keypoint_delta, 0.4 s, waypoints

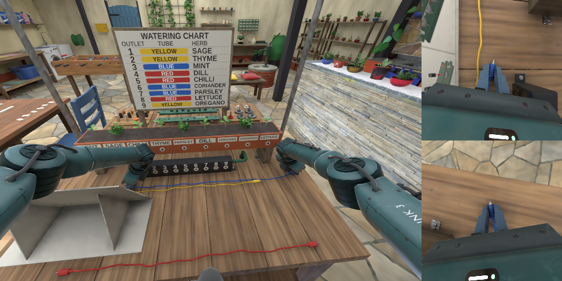R 381 566 547, 44 87 24, 49 -1 -87, 14. L -348 564 467, -51 86 4, 10 1 100, 13. Base. Head 0 35. Camera 582, 0 58 82, 100 0 0

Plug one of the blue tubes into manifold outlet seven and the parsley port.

R497491500507501487493501511 L501491500499500487501500513 B500500500
